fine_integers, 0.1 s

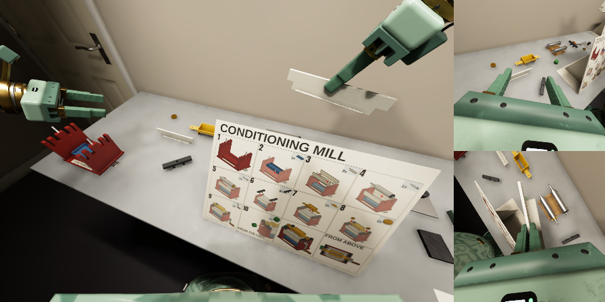R 459 -202 351, 26 32 -91, 76 -65 0, 4. L 539 350 251, 47 -77 -44, -86 -52 -1, 70. Base. Head 0 50. Camera 177 0 488, 64 0 -77, 0 -100 0
45851,-20230,35128,-26359,-12222,-5653,397,53908,34999,25107,20035,-11414,12558,6995,0,0,0,9,8720

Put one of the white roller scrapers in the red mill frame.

45844,-20235,35143,-26365,-12212,-5658,30,53907,35007,25106,20034,-11414,12561,6995,8,146,20,13,8708
